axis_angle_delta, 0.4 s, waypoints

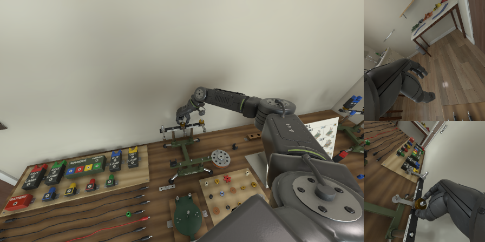R 581 -314 1024, 0 0 -100, 55 83 0, 14, tips 13 20 105, 13 57 105, 5 37 62, -8 34 55, -18 33 50. L 469 685 1109, -1 0 -100, 8 -100 0, 44, tips 12 -11 105, 20 -67 105, 6 -68 105, -8 -34 55, -18 -33 50. Base. Head -30 43. Camera 126 -41 1540, 63 -37 -68, -51 -86 0

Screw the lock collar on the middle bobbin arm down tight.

right position: -0.1 0.0 0.0; rotation: -0.02 0.00 -1.00 41.3; gripper: 0.0; thumb: 0.2 1.9 -0.6; index: 0.3 -1.8 -0.6; middle: 0.0 0.0 -0.4; ring: 0.0 0.0 -0.3; little: 0.2 0.0 -0.3
left position: 0.0 0.0 0.0; gripper: 4.4; thumb: 0.0 0.0 0.0; index: 0.0 0.0 0.0; middle: 0.0 0.0 0.0; ring: 0.0 0.0 0.0; little: 0.0 0.0 0.0
base: 0.0 0.0 0.0
head: 0.1 0.0
